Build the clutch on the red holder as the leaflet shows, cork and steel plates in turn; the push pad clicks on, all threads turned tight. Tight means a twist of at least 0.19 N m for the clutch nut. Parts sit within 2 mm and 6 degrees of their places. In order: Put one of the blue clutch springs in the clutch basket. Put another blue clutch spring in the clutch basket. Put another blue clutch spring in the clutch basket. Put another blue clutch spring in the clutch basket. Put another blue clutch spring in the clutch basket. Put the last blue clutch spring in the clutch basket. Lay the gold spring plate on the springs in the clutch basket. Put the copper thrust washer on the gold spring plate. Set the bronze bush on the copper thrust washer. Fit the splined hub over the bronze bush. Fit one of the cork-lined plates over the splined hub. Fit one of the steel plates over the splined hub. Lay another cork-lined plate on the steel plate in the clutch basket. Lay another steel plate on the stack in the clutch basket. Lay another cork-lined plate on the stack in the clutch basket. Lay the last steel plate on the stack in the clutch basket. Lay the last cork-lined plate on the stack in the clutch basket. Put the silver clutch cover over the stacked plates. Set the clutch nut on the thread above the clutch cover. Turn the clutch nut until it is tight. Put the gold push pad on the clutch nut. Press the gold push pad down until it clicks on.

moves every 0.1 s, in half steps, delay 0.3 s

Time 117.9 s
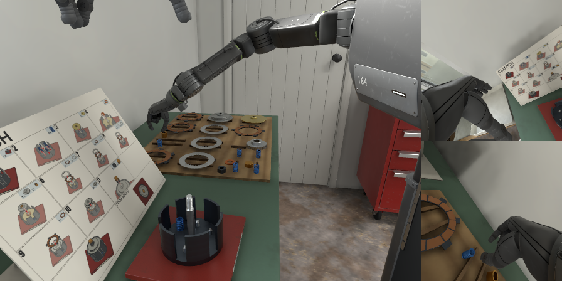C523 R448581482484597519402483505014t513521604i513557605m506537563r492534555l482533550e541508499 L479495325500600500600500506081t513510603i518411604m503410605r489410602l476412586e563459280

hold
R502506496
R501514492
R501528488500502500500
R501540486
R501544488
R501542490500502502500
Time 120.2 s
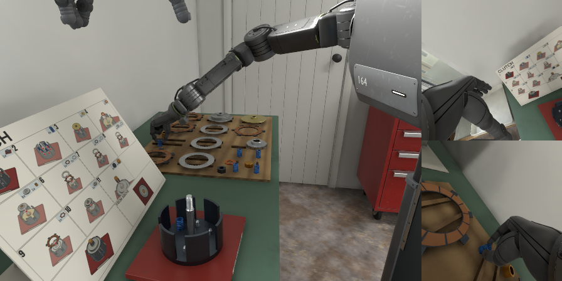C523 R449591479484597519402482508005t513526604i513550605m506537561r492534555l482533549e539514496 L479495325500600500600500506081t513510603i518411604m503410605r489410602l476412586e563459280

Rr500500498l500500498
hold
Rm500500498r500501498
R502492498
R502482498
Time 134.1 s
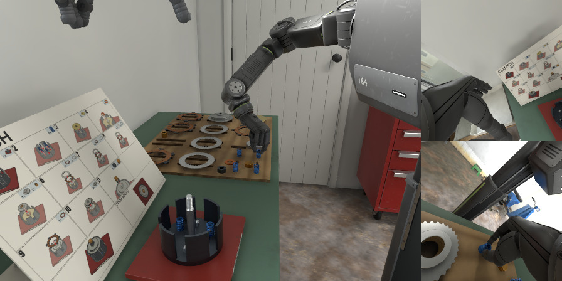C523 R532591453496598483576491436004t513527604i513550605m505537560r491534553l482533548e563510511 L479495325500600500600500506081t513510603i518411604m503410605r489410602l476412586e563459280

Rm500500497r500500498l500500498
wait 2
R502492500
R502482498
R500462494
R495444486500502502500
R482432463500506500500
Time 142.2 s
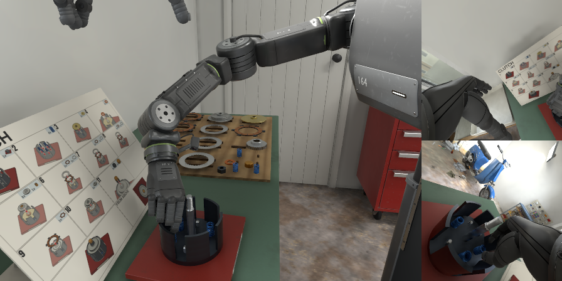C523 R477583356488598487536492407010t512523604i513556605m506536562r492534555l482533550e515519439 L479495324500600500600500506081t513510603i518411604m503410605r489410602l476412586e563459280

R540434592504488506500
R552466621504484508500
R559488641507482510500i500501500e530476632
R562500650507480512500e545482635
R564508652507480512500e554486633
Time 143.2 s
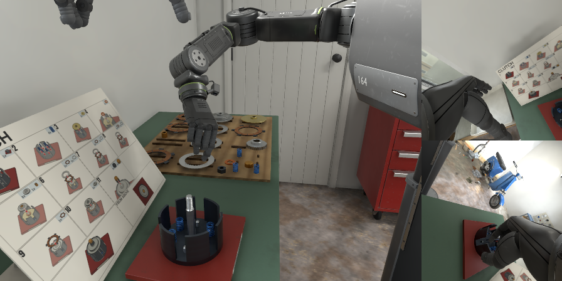C523 R492563393479597489551501414013t512522604i513558605m506536563r492534556l482533550e522501476 L479495324500600500600500506081t513510603i518411604m503410605r489410602l476412586e563459280

R564542650505482512500e604518594
R563546648505482512500e610518585
R561548648505482512500e615518577
R561552644505482512500e614512567
R559552639503482512500
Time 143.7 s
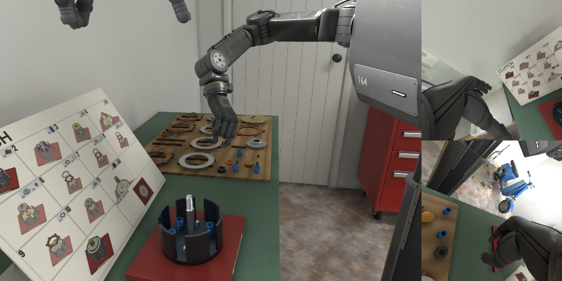C523 R503570422472595488561508421013t512522604i513558605m506537563r492534556l482533550e540503498 L479495325500600500600500506081t513510603i518411604m503410605r489410602l476412586e563459280

R554546621503486510500
R542536596502488508500
R530524564
hold
hold
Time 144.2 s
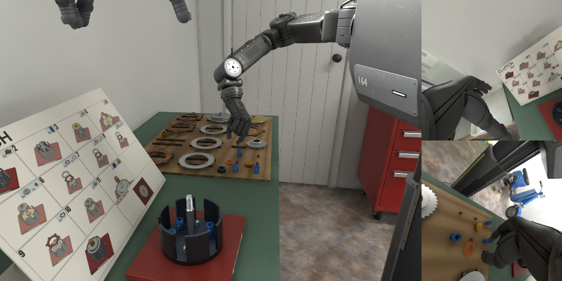C523 R513579448465593486568515428013t512522604i513558605m506537563r492534556l482533550e562505511 L479495325500600500600500506081t513510603i518411604m503410605r489410602l476412586e563459280

hold
R502500502
hold
hold
R504506502
R508514503500498500500
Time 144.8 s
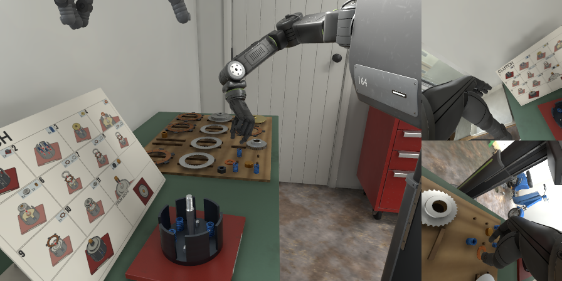C523 R516581455465592486570516430013t512522604i513558605m506537563r492534556l482533550e568506513 L479495325500600500600500506081t513510603i518411604m503410605r489410602l476412586e563459280

R512528505
R514540507500496500500
R512544507
R510540505
R506530502
R504520500
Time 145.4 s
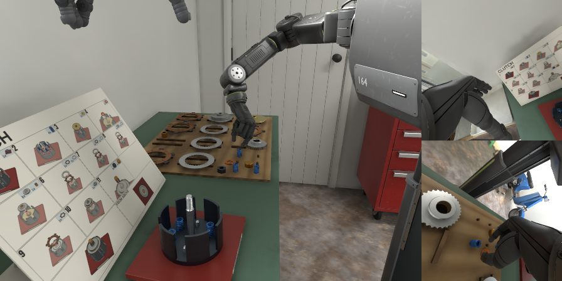C523 R517585455465593486570516431013t512522604i513558605m506537563r492534556l482533550e568506513 L479495325500600500600500506081t513510603i518411604m503410605r489410602l476412586e563459280

hold
hold
R502502500
R502500500t500502500i500497500
Rt500504500i500495500
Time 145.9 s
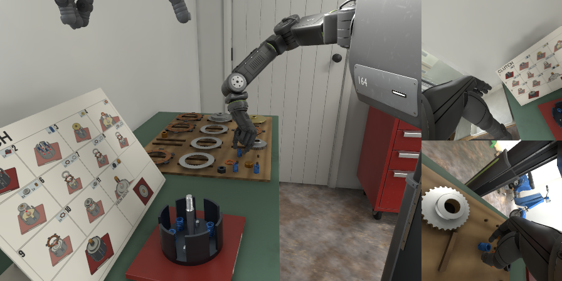C523 R518591456465593485571516431013t512522604i513558605m506537563r492534556l482533550e567508513 L479495325500600500600500506081t513510603i518411604m503410605r489410602l476412586e563459280

Ri500495500
Rt500503501i500495500
Rt500503501
Rt500501500i500497499
Rt501506498i501493498m500500498r500500498l500500499
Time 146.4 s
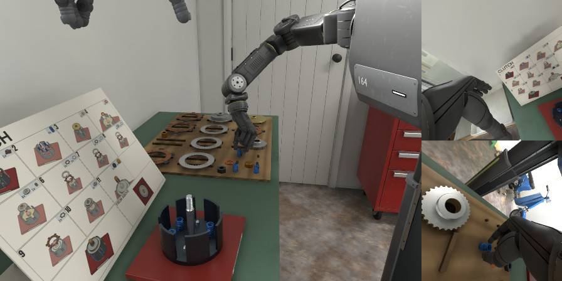C523 R518591456465593485571516431009t512524604i513554605m506536563r492534556l482533550e567508513 L479495325500600500600500506081t513510603i518411604m503410605r489410602l476412586e563459280

Rm500500497l500500498
Rt501506498r500500497l501500498
Rt500507498i501493498m500500497l501500498
Ri501492498r500500498l501500498
Rm500500497r500500498l500500498
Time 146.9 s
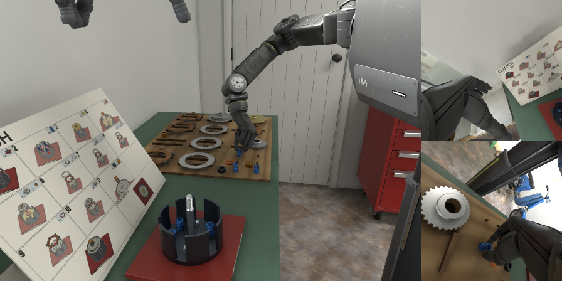C523 R518591456465593485571516431005t513526604i513550605m506537561r492534554l482533549e567508513 L479495325500600500600500506081t513510603i518411604m503410605r489410602l476412586e563459280

hold
Rm500500497r500500498l500500498
hold
hold
hold
Rm500501499r500501499l500501499
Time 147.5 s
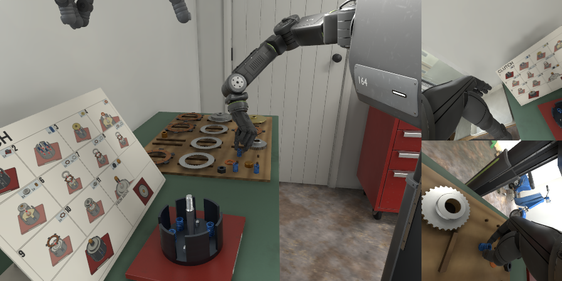C523 R518591456465593485571516431004t513527604i513550606m506537556r492534550l482533545e567508513 L479495325500600500600500506081t513510603i518411604m503410605r489410602l476412586e563459280

R502500498
hold
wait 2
R502492498
R500482498
R500460494502502500500
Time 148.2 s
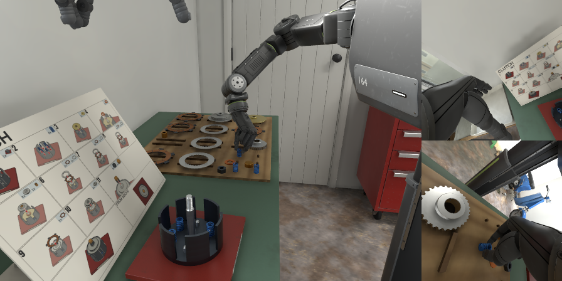C523 R518591456465593485571516431005t513527604i513550606m506538554r492535549l482534544e566508513 L479495325500600500600500506081t513510603i518411604m503410605r489410602l476412586e563459280

R497442484502504500500
R489430459500512500500
R481428427500522500500
R469434396500534500500e445488481
R462442370500542500500e418486469
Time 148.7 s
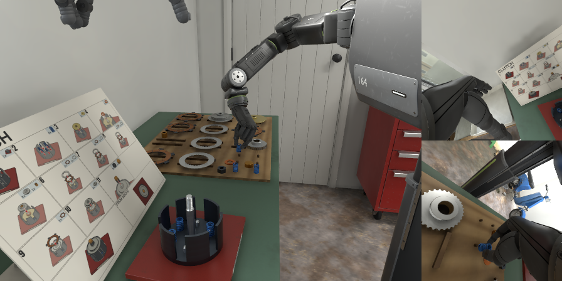C523 R518585455465593486570516431005t513527604i513550606m506538554r492535549l482534544e568507513 L479495325500600500600500506081t513510603i518411604m503410605r489410602l476412586e563459280

R459448356498546500500e399480456
R458452348498548500500e388480443
R458454346498550502500
R458456344498550502500
R456460342498550502500
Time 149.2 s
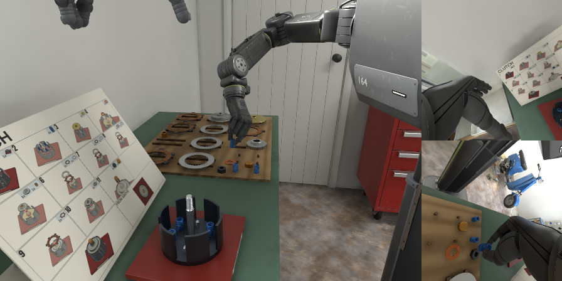C523 R511574434463593496552517416005t513527604i513550606m506538554r492535549l482534544e558505510 L479495325500600500600500506081t513510603i518411604m503410605r489410602l476412586e563459280

R456464342496550502500
R454468341496550502500
R454472341498550502500e397494358
R454478339498550502500e406498344
R454482339498550502500e422502337 Le496500500
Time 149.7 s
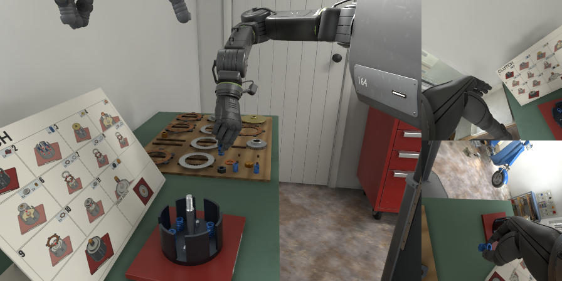C523 R502566405463593509521518404005t512527604i513550606m506538554r492535549l482534544e534501493 L479495325500600500600500506081t513510603i518411604m503410605r489410602l476412586e563459280

R454488341498552502500e435510332
R452490341498552502500e451514327
R454492347498550502500e467514328
R457496354498546502500e482512333
R467498382498538502500
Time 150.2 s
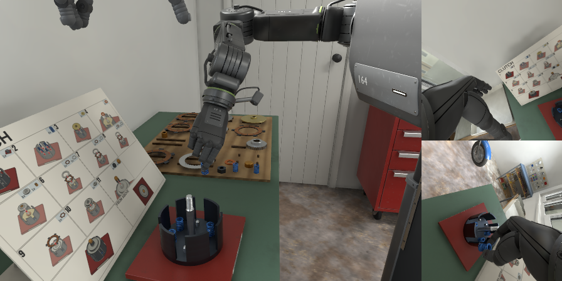C523 R492563375468593521488518402005t512527604i513550606m506538554r492535549l482534544e517500464 L479495324500600500600500506081t513510603i518411604m503410605r489410602l476412586e563459280

R477498415498528502500
R487500453498518502500
R495500478
hold
hold
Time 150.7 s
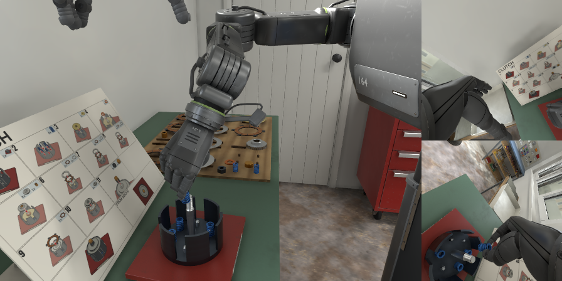C523 R485562350475593528463517409005t512527604i513550606m506538554r492535549l482534544e513502435 L479495324500600500600500506081t513510603i518411604m503410605r489410602l476412586e563459280

R502498502500500502500
R502498502
hold
hold
hold
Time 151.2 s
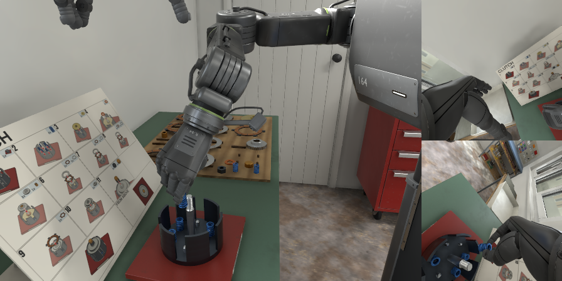C523 R484562349475593528460517410005t512527604i513550606m506538554r492535549l482534544e513503431 L479495324500600500600500506081t513510603i518411604m503410605r489410602l476412586e563459280

hold
R502498506
hold
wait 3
R500508502
R500522502
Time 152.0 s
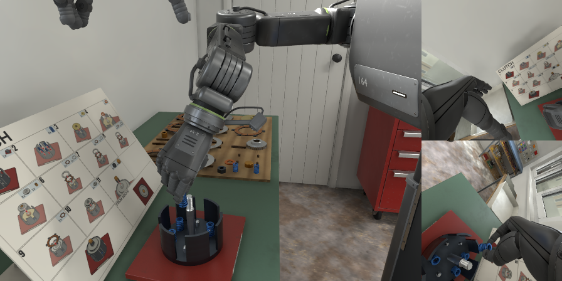C523 R484562349475592528460517410005t512527604i513550606m506538554r492535549l482534544e513503431 L479495324500600500600500506081t513510603i518411604m503410605r489410602l476412586e563459280

R500548500
R500574500
R500592500t501506498r499501499
R502598502
R502588502e509550487
R502568504e507538490
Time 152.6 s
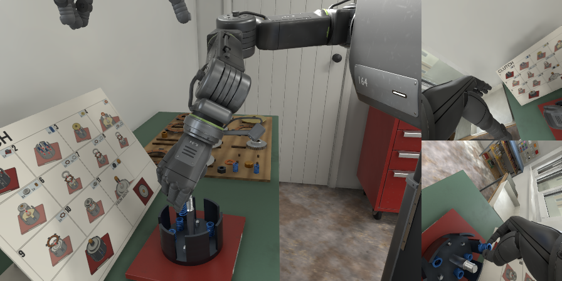C523 R484568349475592529460517410005t512527604i513550606m506538554r492535549l482534544e513506430 L479495324500600500600500506081t513510603i518411604m503410605r489410602l476412586e563459280

R502546504e505524492
R504528502
hold
hold
hold
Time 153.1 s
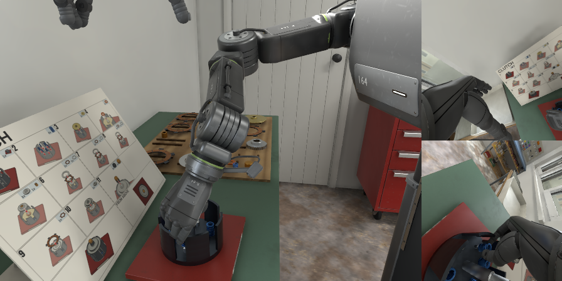C523 R484584349475592529460517410005t513526604i513550606m506538554r491536548l482534544e515515428 L479495324500600500600500506081t513510603i518411604m503410605r489410602l476412586e563459280

hold
Rt501505499i501494498
Rt500502500i500498500
Rt500499500i500501500
Rt500499500i500501500
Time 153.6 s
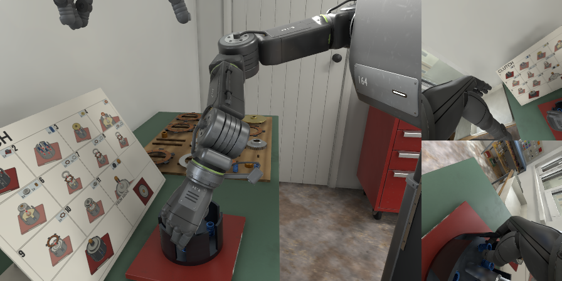C523 R484586349475592528460517410005t513526604i513550606m506538554r491536548l482534544e515516428 L479495324500600500600500506081t513510603i518411604m503410605r489410602l476412586e563459280

Rt500498500i500502500
Rt500498500i500502500
Rt500498500i500502500
Rt500499500i500503500m500499503r500500501l500500501
Rm500500503r501497503l501498503
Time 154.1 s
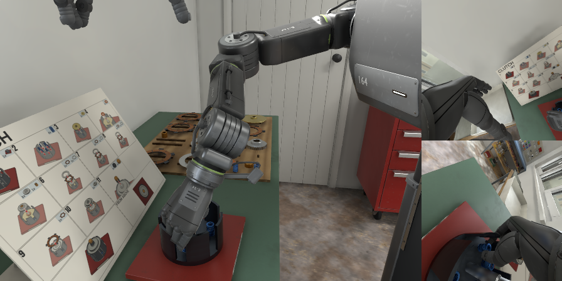C523 R484586349475592528460517410008t513524604i513552606m506538554r491536548l482534544e515516428 L479495324500600500600500506081t513510603i518411604m503410605r489410602l476412586e563459280

Rm500499506r500499505l500499504
Rr500499504
Rm499500504r500500503l500500502
hold
Rm500500502r500500502l501500501
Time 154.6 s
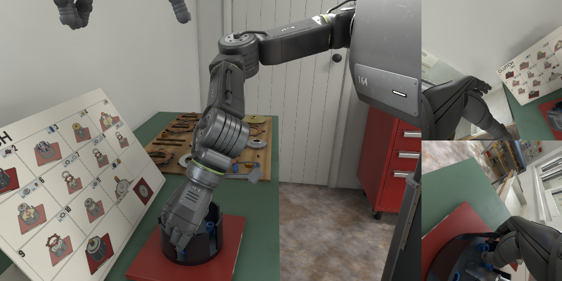C523 R484586349475592528460517410011t513523604i513555606m506537559r492534552l482533547e515516428 L479495324500600500600500506081t513510603i518411604m503410605r489410602l476412586e563459280

Rl500500501
Rl500500501
Rl500500501
R502496502
R502484502
R502466504
R502430504
R502400506498498500500
R509386517498492500500e488432535
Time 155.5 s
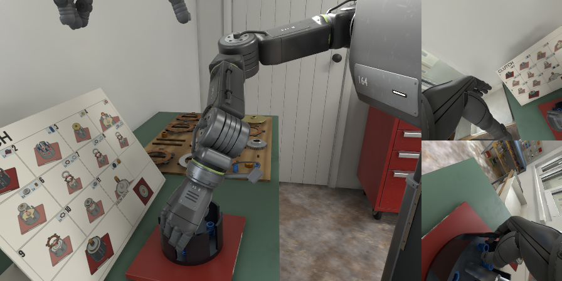C523 R484585349475592528460517410011t513523604i513555606m506536563r492534555l482533550e515516428 L479495324500600500600500506081t513510603i518411604m503410605r489410602l476412586e563459280

R520392537496484498500t500498500i500502499 Le498500502
R538418570492468499500
R554446601488454497500
R568476626486444495500
R573492640484438493500
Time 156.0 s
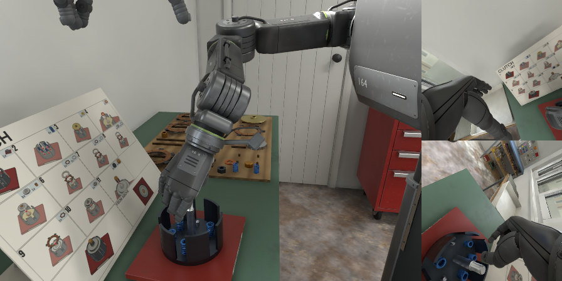C523 R485569350474593526463515408011t513522604i513556606m506537563r492534555l482533550e513506433 L479495324500600500600500506081t513510603i518411604m503410605r489410602l476412586e563460280

R575502646483434489500
R577510645483434487500
R577518643483434487500
R575526642483434487500
R573536640485436487500
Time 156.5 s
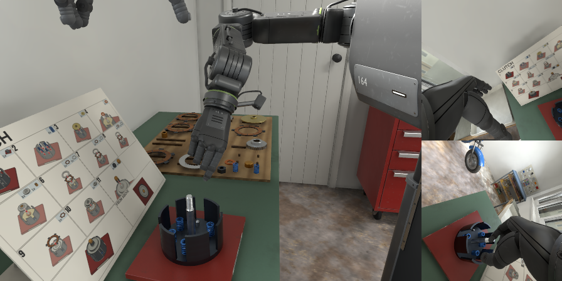C523 R494562369470595510493508401014t513521604i513557605m506537563r492534555l482533550e517502464 L479495324500600500600500506081t513510603i518411604m503410605r489410602l476412586e563459280

R571544638487436485500
R570552634487438483500
R570556632489438483500
R568558626491440483500
R561558616493444482500
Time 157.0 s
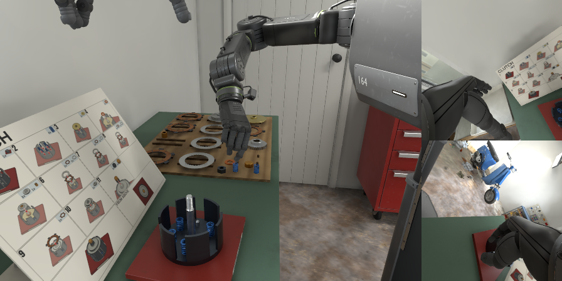C523 R510568399479597487540497408014t513521604i513557605m506537563r492534555l482533550e533507492 L479495325500600500600500506081t513510603i518411604m503410605r489410602l476412586e563459280

R550548595493456486500e533516520
R538536570495468488500e521508513
R525522541498480492500
R513512521
hold
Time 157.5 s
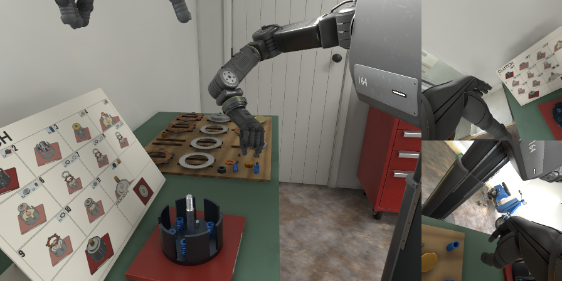C523 R521577420495597477568486428014t513521604i513557605m506537563r492534555l482533550e547514502 L479495325500600500600500506081t513510603i518411604m503410605r489410602l476412586e563459280

R504502502502498500500
R502500500
hold
R502500500
R504506502
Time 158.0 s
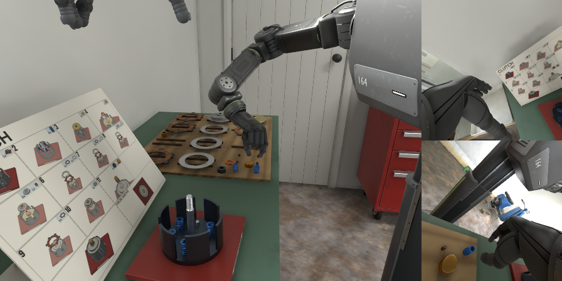C523 R525581427502597475575482437014t513521604i513557605m506537563r492534555l482533550e548514503 L479495325500600500600500506081t513510603i518411604m503410605r489410602l476412586e563459280

R506514506500496500500
R510528507500494500500
R513538509502492502500
R512542507
R508540505
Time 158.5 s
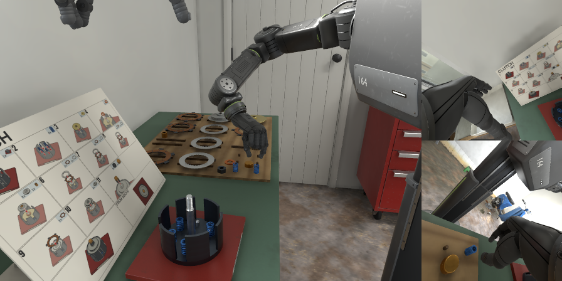C523 R526583427502597475576483438014t513521604i513557605m506537563r492534555l482533550e548515503 L479495325500600500600500506081t513510603i518411604m503410605r489410602l476412586e563459280

R506530504500498500500
R504520502
R504512500
hold
hold
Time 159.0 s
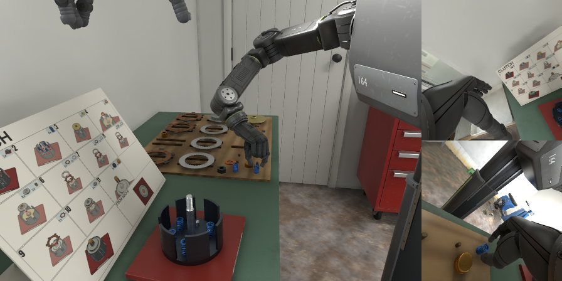C523 R527590429502597476578483440014t513521604i513557605m506537563r492534555l482533550e548518502 L479495325500600500600500506081t513510603i518411604m503410605r489410602l476412586e563459280

Rt500503500i499499500
Rt500505500i499497500
Rt500505500
Rt500504500i500496500
Rt500503500i500496500
Rt500501500i500498500
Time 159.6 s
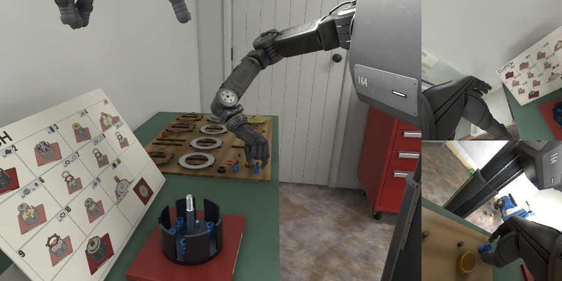C523 R527591429503597476578483440011t513523604i512556605m506537563r492534555l482533550e547518502 L479495325500600500600500506081t513510603i518411604m503410605r489410602l476412586e563459280

Rt500504499i500497499m500500499
Rt501507498i501495498m500500497r500500497l501500498
hold
Ri501494498m500500497
R502498500m500500497r500500498l500500498
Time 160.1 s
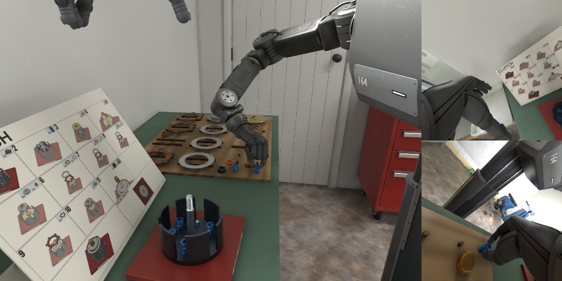C523 R527591429503597476578483440005t513527604i513552605m506537562r492534555l482533550e547518502 L479495325500600500600500506081t513510603i518411604m503410605r489410602l476412586e563459280

Rr500500498
Rt500506498m500500497r500500498l500500498
Rr500500498
hold
Ri501495499m500501498r500501498l500501499
hold
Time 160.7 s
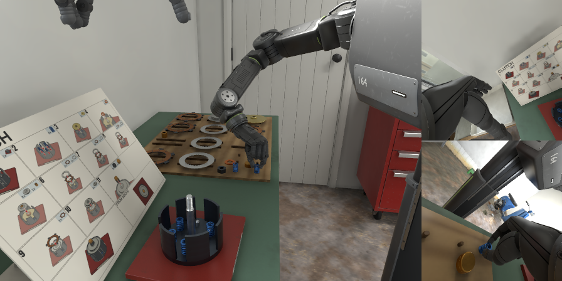C523 R527591429503597476578483440004t513528604i513551604m506537557r492534551l482533546e547518502 L479495325500600500600500506081t513510603i518411604m503410605r489410602l476412586e563459280

R502500498
hold
hold
R502498498
Rt501506499r500501499l500501499
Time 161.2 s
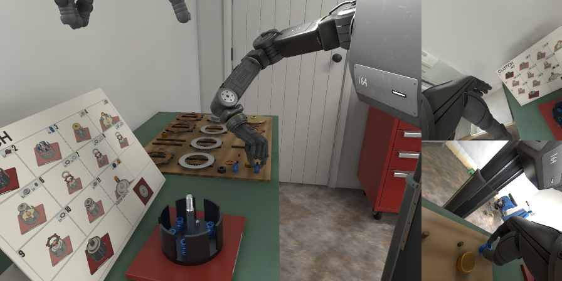C523 R527591429503597476578483440004t513528604i514552605m506538554r492534549l482534545e547518502 L479495325500600500600500506081t513510603i518411604m503410605r489410602l476412586e563459280

hold
hold
R502492500
R502482498
R500462494500502500500
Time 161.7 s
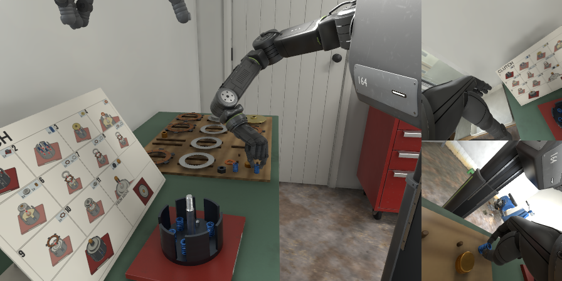C523 R527591428503597476578483440004t513528604i514552605m506538554r492535548l482535544e547518502 L479495325500600500600500506081t513510603i518411604m503410605r489410602l476412586e563459280

R495442486500506500500
R482428465500516500500e492474500
R466424442500528500500e479474491
R449426415500542500500e463474478
R437432394500554500500
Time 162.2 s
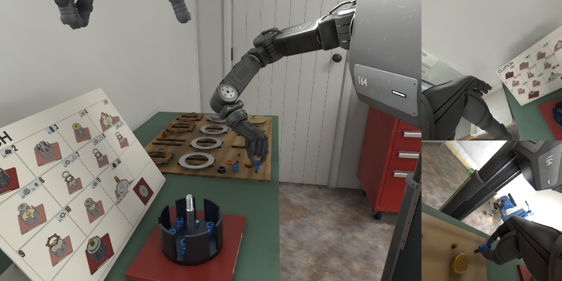C523 R527587428502597476578483439004t513528604i514552605m506538554r492535548l482535544e548517502 L479495325500600500600500506081t513510603i518411604m503410605r489410602l476412586e563459280

R428438380498562500500
R424442372498564500500
R422446369498566502500
R422452367498566502500e425462427
R421458365498568502500e420444411
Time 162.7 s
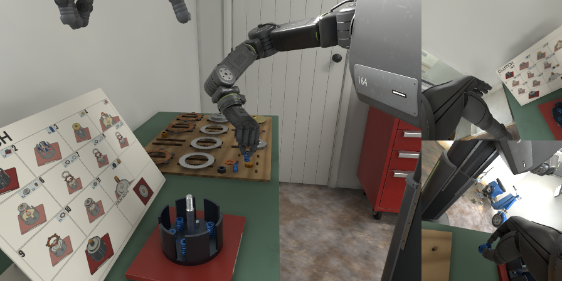C523 R517573412496597477559484421004t513528604i514552605m506538554r492535548l482535544e541512498 L479495325500600500600500506081t513510603i518411604m503410605r489410602l476412586e563459280

R421464365496568502500
R422472367496568502500
R426478374496562502500
R441486397496550502500
R457490425498536504500
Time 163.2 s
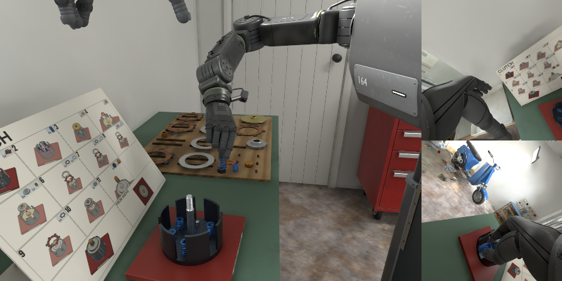C523 R502565390487597481523485404004t513528604i514552605m506538554r492535548l482535544e526505483 L479495325500600500600500506081t513510603i518411604m503410605r489410602l476412586e563459280

R475494455498524504500
hold
R496498494498506502500
Rt501507498
hold
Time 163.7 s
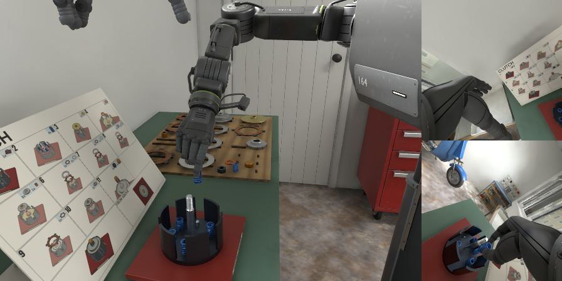C523 R489562368481597487487484402004t513528604i514552605m506538554r492535548l482535544e517498465 L479495324500600500600500506081t513510603i518411604m503410605r489410602l476412586e563459280

hold
hold
hold
R504500504
hold
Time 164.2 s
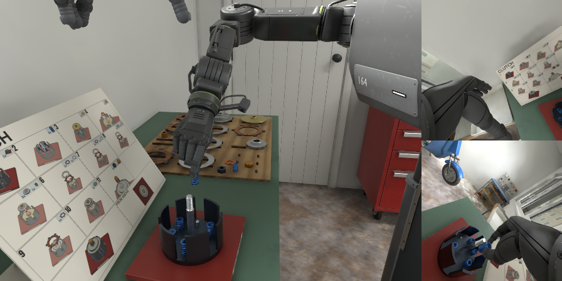C523 R488562367480597486485483403004t513528604i514552605m506538554r492535548l482535544e517499464 L479495324500600500600500506081t513510603i518411604m503410605r489410602l476412586e563459280

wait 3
R502508504
R502522506
R502548508500500498500
R503574510
R502596508
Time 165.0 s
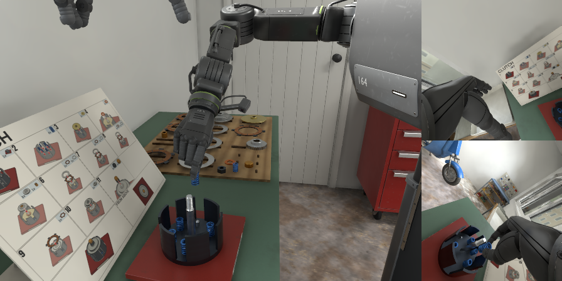C523 R489562367480597486485483403004t513528604i514552605m506538554r492535548l482535544e517499465 L479495324500600500600500506081t513510603i518411604m503410605r489410602l476412586e563459280

R504604506
R504594504
R504574502
R504550502
R504530502
